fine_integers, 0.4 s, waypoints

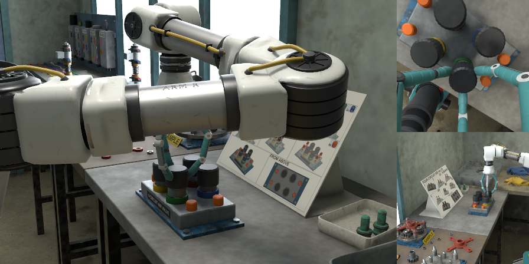R 420 -21 103, 0 0 -100, 3 -100 0, 39, tips 0 -26 199, 22 14 199, -22 13 199. Camera -18 -870 433, 48 84 -25, 87 -50 0
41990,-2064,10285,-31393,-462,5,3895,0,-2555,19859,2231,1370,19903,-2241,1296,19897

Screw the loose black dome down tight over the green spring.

41991,-2064,9885,-29744,10082,-22,2510,0,-991,19447,204,78,19152,-163,103,19182
